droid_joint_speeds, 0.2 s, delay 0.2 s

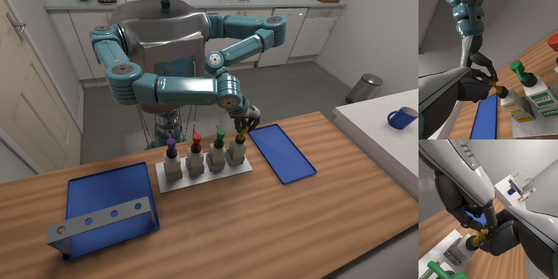R joints 100 12 -88 67 108 -58 -28, 554 48 205, 1 2 -100, 19 98 2, 17, tips 16 30 124, 25 62 125, 7 63 125. L joints 112 21 -108 125 40 -93 113, 492 56 202, 34 3 -94, -94 -7 -35, 0, tips 32 -78 95, 29 -110 121, 5 -40 64. Torso joints 309. Base. Camera 869 -388 710, -50 44 -75, 57 81 10

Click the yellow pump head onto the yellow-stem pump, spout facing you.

[-0.02, -0.01, 0.00, 0.00, -0.01, 0.01, 0.00, 0.98, 0.000, 0.000, 0.000, 0.000, 0.000, 0.000, 0.000, 0.000, 0.000, -0.06, 0.00, -0.05, 0.01, -0.08, -0.01, 0.04, 1.00, 0.000, 0.000, 0.000, 0.000, 0.000, 0.000, 0.000, 0.000, 0.000, 0.000, 0.000, 0.000, 0.00]
